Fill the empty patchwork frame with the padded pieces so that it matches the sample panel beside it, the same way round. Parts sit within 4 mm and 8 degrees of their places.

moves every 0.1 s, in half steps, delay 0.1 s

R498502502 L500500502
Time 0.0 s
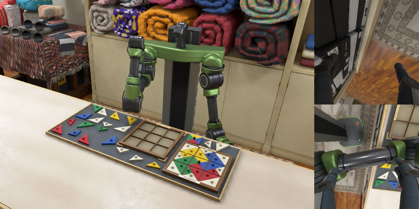C528 R477662647500600501476501403126t500425646i512574647m488574647e468688603 L660807557525588459529533590126t500575645i512426647m488426647e604765641

L502500508
L506500516
L513502530
L521502542
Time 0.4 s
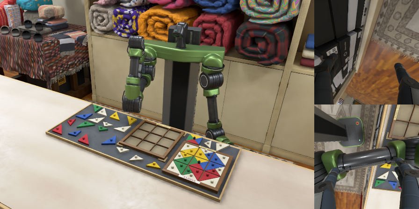C528 R477662646500600501476501403126t500425646i512574647m488574647e468688603 L661807558525588459529533590126t500575645i512426647m488426647e604765641

R500502504 L523500543
L521500540
L513500528
hold
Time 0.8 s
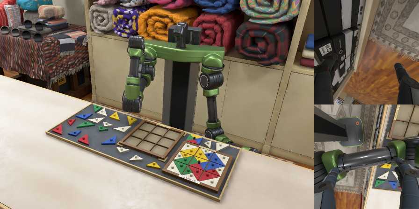C528 R477662647500600501476501403126t500425646i512574647m488574647e468688603 L665807565525588459529533590126t500575645i512426647m488426647e604766646

hold
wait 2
R498500502 L500498502
R498494502e498488500 L500494502e500492498
R498486502e498480500 L500484502e500484498
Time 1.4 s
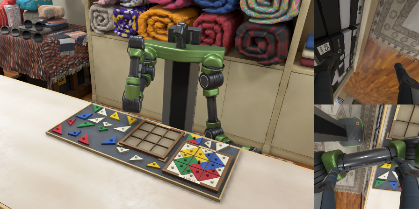C528 R477662647500600501476501403126t500425646i512574647m488574647e468688603 L665807566525588459529533590126t500575645i512426647m488426647e604767647

R498478504e500472500 L500476502e500474498
R500470504e500464500 L500468502e500466498
R500460504e500454500 L498460502e500456498
R500452502e500446500 L498450500e500450498
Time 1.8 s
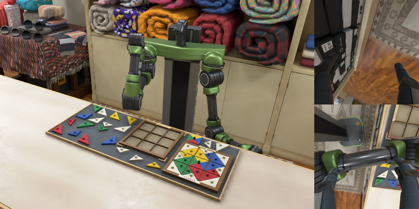C528 R477657647500600501476501403126t500425646i512574647m488574647e468684603 L665803566525588459529533590126t500575645i512426647m488426647e604763647

R498444502e498438500 L498442500e502446498
R498438502e498432498 L500436500e502446496
R498442504e498436498 L500440502e502446496
R498444504e500438500 L500444502e502446498
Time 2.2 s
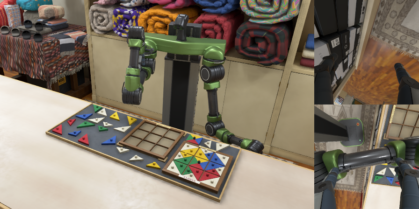C528 R477647646500600501476501403126t500425646i512574647m488574647e468675603 L665793566525588459529533590126t500575645i512426647m488426647e604754647

R498450504e500444500 L500448502e500446498
R498450502e500444500 L500448502e500446498
R500450502e500444500 L500448502e500446498
R500448502e500442500 L500446502e500446498
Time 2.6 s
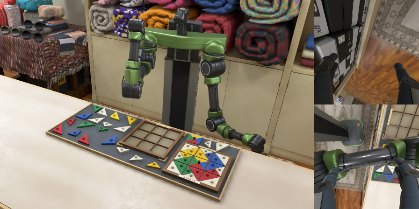C528 R477638647500600501476501403126t500425646i512574647m488574647e468665603 L665784566525588459529533590126t500575645i512426647m488426647e604745647

R500446504e500440500 L498446502e500446498
R498448504e498442500 L498448502e500446498
R498448504e498442500 L498446500e500446498
R498450502e498444500 L500448500e502446498
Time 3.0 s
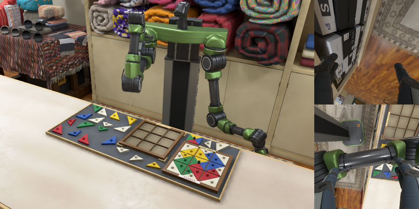C528 R477628647500600501476501403126t500425646i512574647m488574647e468656603 L665774566525588459529533590126t500575645i512426647m488426647e604736647

R498452502e500446500 L500448500e502446498
R498448502e500444500 L500448502e502446498
R498448504e500444500 L500448502e500446498
R498450504e500444500 L500448502e500446498
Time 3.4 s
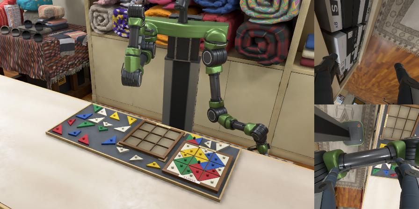C528 R477619646500600501476501403126t500425646i512574647m488574647e468647603 L665765566525588459529533590126t500575645i512426647m488426647e604727647

R500448504e500442500 L498446502e500446498
R500450502e500444500 L498446502e500446498
R500450502e500444500 L498448502e500446498
R498450502e498444500 L500448502e500446498
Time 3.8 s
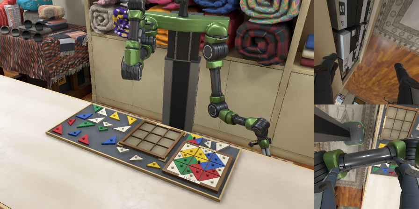C528 R477610646500600501476501403126t500425646i512574647m488574647e468638603 L665756566525588459529533590126t500575645i512426647m488426647e604718647

R498448504e498442500 L500446502e502446498
R498448504e498442500 L500448502e502446498
R498448504e498442500 L500448502e500446498
R498448504e500444500 L498448502e500446498
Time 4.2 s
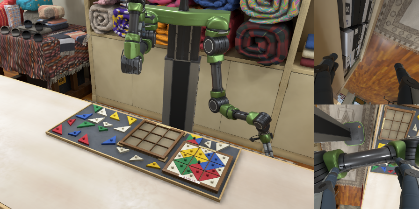C528 R477601646500600501476501403126t500425646i512574647m488574647e468629603 L665747566525588459529533590126t500575645i512426647m488426647e604709647

R498450504e500444500 L498446502e500446498
R498450504e500444500 L498448502e500446498
R498450504e500444500 L500448502e502446498
R498448502e500444500 L500448502e502446498
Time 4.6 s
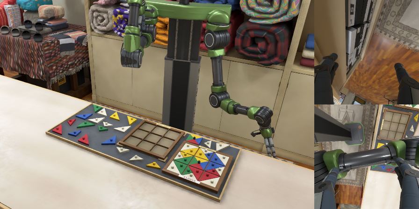C528 R477592647500600501476501403126t500425646i512574647m488574647e468620603 L665738566525588459529533590126t500575645i512426647m488426647e604700647

R500450502e500444500 L500448502e502446498
R500450502e500444500 L498448502e502446498
R500450504e500444500 L498448502e500446498
R498448504e498442500 L498448502e500446498
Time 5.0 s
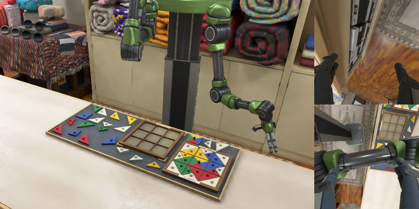C528 R477583646500600501476501403126t500425646i512574647m488574647e468611603 L665729566525588459529533590126t500575645i512426647m488426647e604691647

R498452504e498446500 L500450502e502446498
R498458504e498452500 L500456502e500446498
R498466504e500462502 L500464502e500452498
R498476504 L498474502e500464498
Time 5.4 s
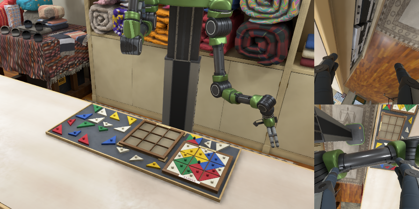C528 R477575646500600501476501403126t500425646i512574647m488574647e468602603 L665721566525588459529533590126t500575645i512426647m488426647e604681647

R498484504 L498484502e500480498
hold
hold
hold
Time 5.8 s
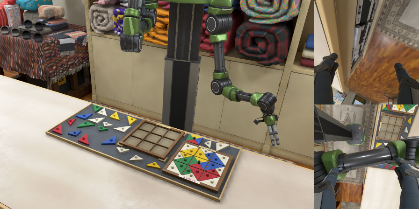C528 R477572647500600501476501403126t500425646i512574647m488574647e468599603 L665718566525588459529533590126t500575645i512426647m488426647e603677647

R496502496532514483500t500501500i500499500m500499500 L498496504500506500500t500498500i500502500m500502500
R494504486565528465500t500510500i500490500m500490500 L498496508502514500500t500490500i500510500m500510500
R485514464591542440500t500512500i500488500m500488500 L494494514506524500500t500488500i500512500m500512500
R473524445596550424500t500511499i500489499m500489499 L490492518508530502500t500489500i500511500m500511500
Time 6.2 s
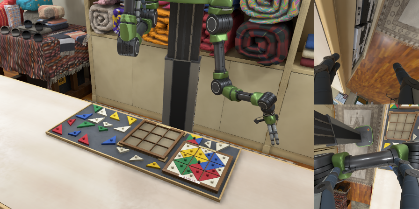C528 R478572646512597522469525408119t500431646i512567647m488567647e463605605 L665718566523588459533533589119t500569646i512433647m488433647e603677647

R462542425590560414500t500510499i500490499m500490499 L489486524510536502500t500489500i500511500m500511500
R454558413582566408500t500511500i500489500m500489500 L491482530512542500500t500489500i500511500m500511500
R446578403574572404500t500512500i500488500m500488500 L491478538514548500500t500489500i500511500m500511500
R440594399568578402500t500512500i500488500m500488500 L489476542518552500500t500489500i500511500m500511500
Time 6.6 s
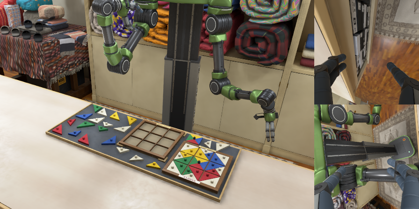C528 R473578633567555551472582449092t500445645i512554647m488554647e448637624 L663715570514591461551527581091t500555646i512446647m488446647e602678650

R434610397562582403500t500512500i500488500m500488500 L489474546520554498500t500489500i500511500m500511500
R430622400560586405500t500512500i500488500m500488500 L489472548522556498500t500489500i500511500m500511500
R426632402558590409500t500512500i500488500m500488500 L489470550522556496500t500489500i500512500m500512500
R424638406558592411500t500512500i500488500m500488500 L489468550524556495500t500489500i500512500m500512500
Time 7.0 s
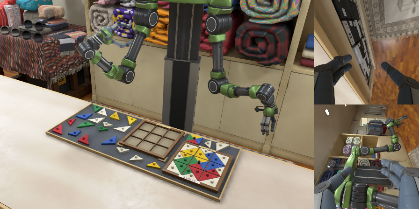C528 R462595614598490518512599490063t500459646i512539647m488539647e452665654 L661711578503595469575518563065t500542646i512459647m488459647e601679654

R420640412558598417500t500512500i500488500m500488500 L491468550524556495500t500488500i500512500m500512500
R416640418560600423500t500512500i500488500m500488500 L491470552526554495500t500488500i500512500m500512500
R408636426566604432500t500512500i500488500m500488500 L495472548524552493500t500487500i500513500m500513500
R405634436573606440500t500504499i500497499m500497499 L495474544524548493500t500495499i500504499m500504499
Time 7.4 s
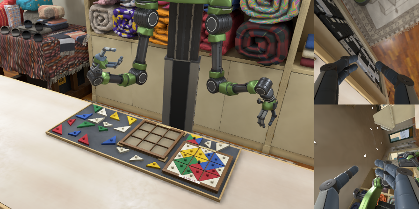C528 R447618597574450454557582502034t500474646i512525647m488525647e472678682 L659705587498598483592509537037t500527646i512474647m488474647e599679657

R399634450581606452500t500513495i500490497m500490497 L495478538522544494500t500486495i500511497m500511497
R399630464585598462500t500502500i500498500m500498500 L495480532520538494500t500497499i500502499m500502499
R422604482573574474500t500511497i500491498m500491498 L496488522514528496500t500489497i500509498m500509498
R448572495554548485500t500497502i500500501m500500501 L498494512508516498500t500502502i500500501m500500501
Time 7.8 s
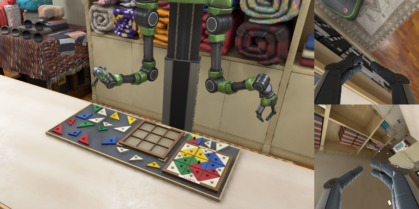C528 R428641587517472406577563495018t500483644i512518645m488518645e489680700 L658701593499600496599502513018t500517644i512482645m488482645e597680659

R468546503538530493500t500504499i500496499m500496499 L498498506504508500500t500496499i500504499m500504499
R472536505530524495500t500495503i500503502m500503502 L498498504502506500500t500504502i500497501m500497501
R474536507530522497500 L498498504502506498500i500498501m500498501
R476536507528520495500t500496501 L500500504502506498500t500504502
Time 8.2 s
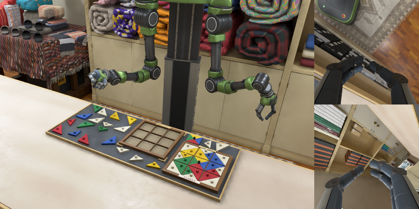C528 R422651587497495400579561495016t500484645i512516646m488516646e494679705 L658700594499600499600501507015t500516644i512484645m488484645e597680660

R474536509528522495500 L500500504502506498500
R472544513534524495500
R472560521546524495500
R473574529556524493500
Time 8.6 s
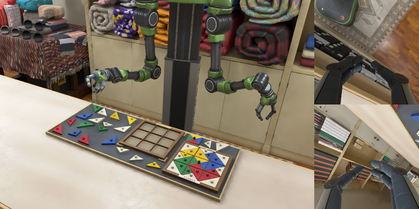C528 R416658589484514402580560495020t500481645i512518647m488518647e494679707 L658700595500600500600500504020t500519646i512482646m488482646e597680660

R473582533562524489500
R469598551578526484500
R468618573596530478500
R480626600607526470500
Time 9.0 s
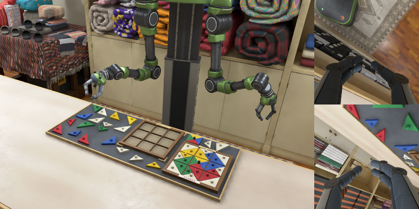C528 R411674596473551418584554505020t500481645i512518647m488518647e494679707 L658700595500600500600500504020t500519646i512482646m488482646e597680660

R495624622611522463500
R513602636603516458500
R525580639593510456500
R529550615575506460500
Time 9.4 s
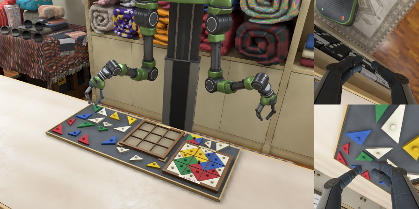C528 R411695617481593468594526520020t500481645i512518647m488518647e489680701 L658700595500600500600500504020t500519646i512482646m488482646e597680660

R524524581557502467500
R515508546535500477500
hold
hold
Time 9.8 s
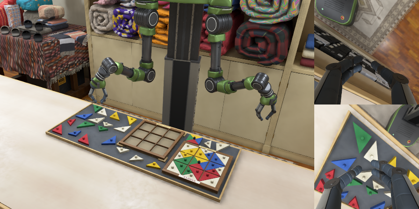C528 R415699631499600498597502524020t500481645i512518647m488518647e485680695 L658700595500600500600500504020t500519646i512482646m488482646e597680660

hold
hold
hold
hold
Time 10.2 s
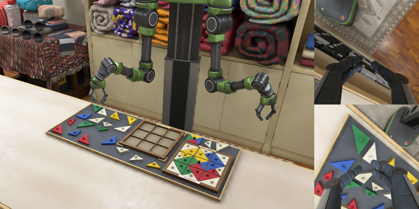C528 R415699631500600500597500524020t500481645i512518647m488518647e484680694 L658700595500600500600500504020t500519646i512482646m488482646e597680660

R498504504 L500502504
hold
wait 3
R500494502e496492496 L500494502e502492496
R500480502e496478496 L500480502e502478496
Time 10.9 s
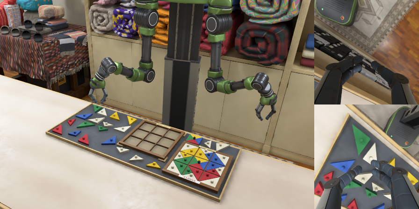C528 R415699631500600500597500524020t500481645i512518647m488518647e484680695 L658700595500600500600500504020t500519646i512482646m488482646e596680660

R500462502e496462496 L500462502e502462496
R500452502e496452496 L500452502e502452496
R500454502e498448498 L500454502e502448498
R500466502e498460498 L500466502e502460498
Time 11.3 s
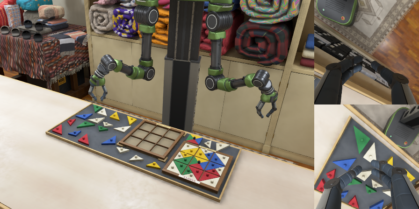C528 R415694631500600500597500524020t500481645i512518647m488518647e484675694 L658695595500600500600500504020t500519646i512482646m488482646e597675660

hold
hold
hold
B500500499
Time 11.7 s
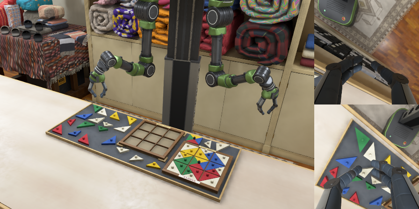C528 R415689631500600500597500524020t500481645i512518647m488518647e484670695 L658691595500600500600500504020t500519646i512482646m488482646e596670660

B504500491
B510498475
B518497456
B523496444
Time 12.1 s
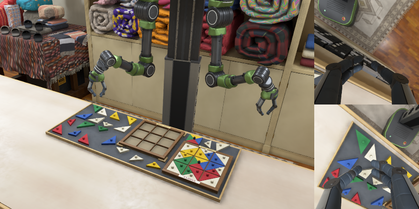C528 R413689634499600500598501521020t500481645i512518647m488518647e483670695 L655690591500600499600500501020t500519646i512482646m488482646e595670657

B526496439
B524496443
B519497455
R504500508500500500500 L502500508 B510498473
